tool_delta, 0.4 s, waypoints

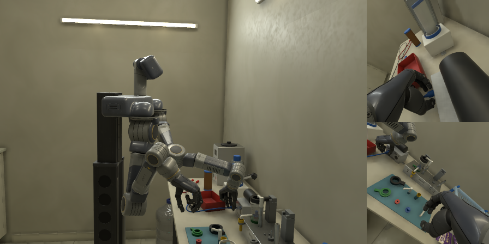R 25 429 1059, 1 100 0, 99 0 14, 23, tips 15 28 124, 24 66 126, 7 66 125, -10 40 66, -21 40 59. L 256 579 1462, 8 100 -1, 29 -3 -96, 24, tips 15 -28 124, 24 -67 125, 6 -67 125, -10 -40 66, -21 -39 59. Base. Camera 622, 0 10 99, 100 -2 0

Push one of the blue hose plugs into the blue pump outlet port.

R500500500500500500499t500500500i500500500m500500500l500500500 L499501499500501500491t500496500i500506500m500507500r500500499l500500500 B500500500
